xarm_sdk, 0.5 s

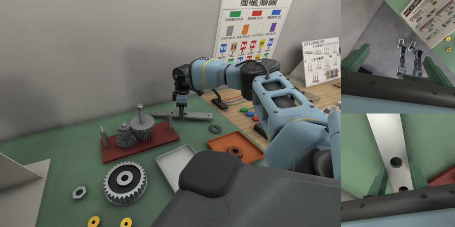R 494 -626 29, 0 -1 -100, -50 87 -1, 44. L 426 260 398, 0 0 -100, 0 -100 0, 110. Base. Head -54 36. Camera 155 -71 493, 48 -65 -58, -81 -59 0
right.set_servo_cartesian([494.3, -625.6, 28.9, -179.4, -0.3, -150.0])
right.set_gripper_position(338)
left.set_servo_cartesian([425.9, 260.1, 398.3, -180.0, 0.0, 0.0])
left.set_gripper_position(850)
base.move(0.0, 0.0, 0.0)
head.move(-53.7, 35.7)

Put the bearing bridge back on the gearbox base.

right.set_servo_cartesian([505.6, -569.6, 123.0, -179.2, -0.2, -143.2])
right.set_gripper_position(261)
left.set_servo_cartesian([425.3, 260.7, 398.4, -180.0, 0.0, 0.0])
base.move(-0.1, 0.0, 0.0)
head.move(-53.6, 35.7)
